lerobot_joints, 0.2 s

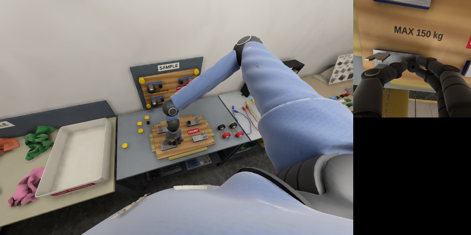R joints 89 25 -125 124 -60 -20 -93, 509 -83 61, 1 0 -100, 12 -99 0, 16, tips 0 -21 176, 15 17 178, -15 19 177. Torso joints 857. Camera 131 -21 865, 59 -13 -79, -22 -98 0
{"j1.pos": 89.1, "j2.pos": 24.6, "j3.pos": -125.3, "j4.pos": 123.6, "j5.pos": -59.8, "j6.pos": -20.5, "j7.pos": -93.1, "grip.pos": 11, "thumb_x.pos": 0.0, "thumb_y.pos": -20.6, "thumb_z.pos": 175.5, "index_x.pos": 15.2, "index_y.pos": 17.4, "index_z.pos": 177.6, "middle_x.pos": -15.2, "middle_y.pos": 18.6, "middle_z.pos": 177.0, "t1.pos": 856.7}

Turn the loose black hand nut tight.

{"j1.pos": 87.7, "j2.pos": 25.5, "j3.pos": -123.2, "j4.pos": 123.4, "j5.pos": -61.9, "j6.pos": -20.6, "j7.pos": -68.9, "grip.pos": 1, "thumb_x.pos": 0.0, "thumb_y.pos": -2.6, "thumb_z.pos": 167.7, "index_x.pos": 15.2, "index_y.pos": 2.5, "index_z.pos": 171.8, "middle_x.pos": -15.2, "middle_y.pos": 6.0, "middle_z.pos": 172.0, "t1.pos": 856.5}
